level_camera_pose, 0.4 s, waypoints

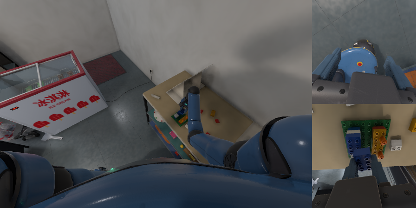R 230 776 433, -14 98 -15, 72 0 -70, 30. L -459 1080 -31, 0 100 0, 6 0 100, 94. Base. Camera 1732, 0 84 54, 100 0 0
R557694358486598485572500430030 L385770242500600500506500600094 B500500500

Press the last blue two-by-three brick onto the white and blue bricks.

R547697357479597485560500420019 L385770242501600500506500600094
